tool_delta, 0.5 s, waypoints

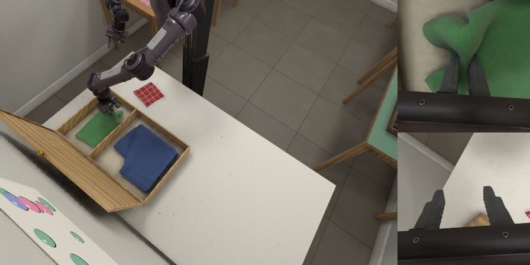R -419 1032 1021, -35 91 -20, 93 35 -4, 50. L -416 1170 655, -3 100 -4, -55 -5 -83, 11. Base. Camera 1208, 8 90 42, 100 -9 0

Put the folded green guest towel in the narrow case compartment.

R500500500500500500500 L504489506503501499528 B500500500
